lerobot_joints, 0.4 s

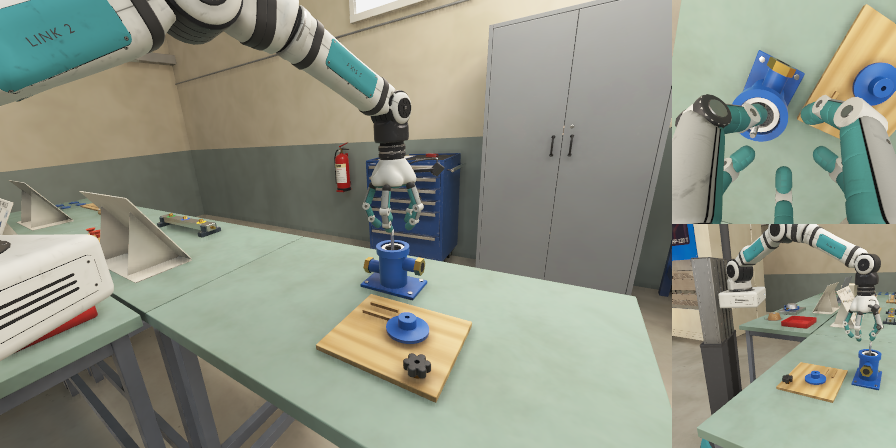R joints 37 56 61 0 62 -166, 616 -420 191, 0 -1 -100, -63 78 -1, 61, tips 0 -39 146, 37 -12 146, 23 32 146, -23 31 146, -37 -12 146. Torso joints 825. Base. Camera -103 -452 418, 93 23 -30, 21 -97 -8
{"j1.pos": 37.1, "j2.pos": 56.3, "j3.pos": 61.1, "j4.pos": -0.1, "j5.pos": 62.0, "j6.pos": -165.8, "grip.pos": 39, "thumb_x.pos": 0.0, "thumb_y.pos": -38.8, "thumb_z.pos": 146.3, "index_x.pos": 36.9, "index_y.pos": -11.8, "index_z.pos": 146.5, "middle_x.pos": 22.5, "middle_y.pos": 31.6, "middle_z.pos": 146.1, "ring_x.pos": -22.8, "ring_y.pos": 31.1, "ring_z.pos": 146.3, "little_x.pos": -36.8, "little_y.pos": -11.9, "little_z.pos": 146.3, "t1.pos": 824.8, "forward.pos": 0.0, "left.pos": 0.0, "turn_left.pos": 0.0}

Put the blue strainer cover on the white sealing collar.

{"j1.pos": 44.7, "j2.pos": 47.3, "j3.pos": 82.0, "j4.pos": -0.1, "j5.pos": 50.5, "j6.pos": -166.6, "grip.pos": 39, "thumb_x.pos": 0.0, "thumb_y.pos": -38.3, "thumb_z.pos": 146.3, "index_x.pos": 36.6, "index_y.pos": -12.1, "index_z.pos": 146.4, "middle_x.pos": 21.9, "middle_y.pos": 31.2, "middle_z.pos": 146.0, "ring_x.pos": -22.3, "ring_y.pos": 31.0, "ring_z.pos": 146.2, "little_x.pos": -36.8, "little_y.pos": -12.1, "little_z.pos": 146.2, "t1.pos": 824.6, "forward.pos": -0.2, "left.pos": 0.1, "turn_left.pos": 0.0}
